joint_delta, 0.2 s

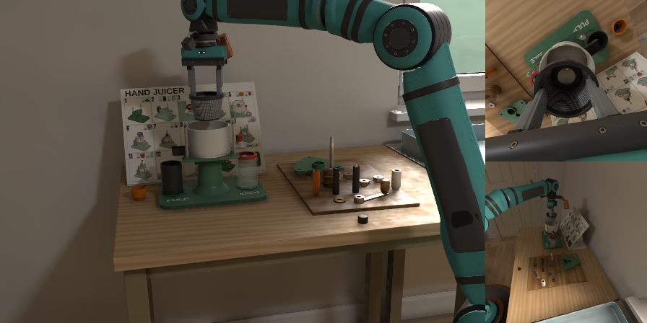R joints -35 16 71 0 93 61, 676 438 284, 0 0 -100, 42 91 0, 59. Camera -672 712 505, 92 -25 -29, -27 -96 -3

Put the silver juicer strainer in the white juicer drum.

R500499505500494500502
